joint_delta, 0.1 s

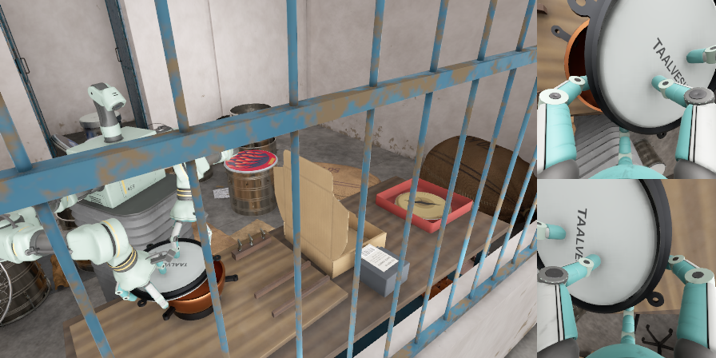R joints 107 56 -102 78 -96 110 -115, 517 -350 198, -7 36 -93, 18 -91 -37, 90, tips 0 -49 146, 45 31 147, -45 31 147. L joints 97 -3 -84 80 -111 88 -21, 488 -192 198, 8 -37 -92, 18 -91 38, 90, tips 0 48 147, 45 -30 147, -46 -31 147. Torso joints 270. Base. Camera 1104 -743 822, -44 77 -46, 88 47 -6

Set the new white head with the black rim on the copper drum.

R454492544587512411672485t500500500i499495500m500495500 L479572488546515489427485t500501500i499505500m501505500 B500500500
